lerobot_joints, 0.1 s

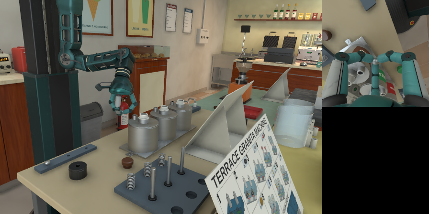R joints -17 -11 114 -40 -93 -106, 337 2 926, 1 -1 -100, -46 89 -1, 12, tips 0 -14 135, 13 7 135, -13 8 136. Torso joints 839. Base. Camera 949 -687 1246, -50 82 -29, 84 53 5
{"j1.pos": -17.0, "j2.pos": -10.8, "j3.pos": 113.6, "j4.pos": -40.2, "j5.pos": -93.2, "j6.pos": -106.0, "grip.pos": 8, "thumb_x.pos": 0.0, "thumb_y.pos": -13.9, "thumb_z.pos": 135.5, "index_x.pos": 12.6, "index_y.pos": 7.2, "index_z.pos": 135.3, "middle_x.pos": -13.0, "middle_y.pos": 7.5, "middle_z.pos": 135.6, "t1.pos": 838.9, "forward.pos": 0.0, "left.pos": 0.0, "turn_left.pos": 0.0}

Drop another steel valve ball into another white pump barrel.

{"j1.pos": -24.2, "j2.pos": -3.7, "j3.pos": 109.9, "j4.pos": -40.4, "j5.pos": -100.0, "j6.pos": -103.3, "grip.pos": 0, "thumb_x.pos": 0.0, "thumb_y.pos": -10.8, "thumb_z.pos": 133.1, "index_x.pos": 7.3, "index_y.pos": 4.2, "index_z.pos": 132.1, "middle_x.pos": -6.8, "middle_y.pos": 4.0, "middle_z.pos": 131.4, "t1.pos": 838.9, "forward.pos": 0.1, "left.pos": 0.0, "turn_left.pos": 0.0}
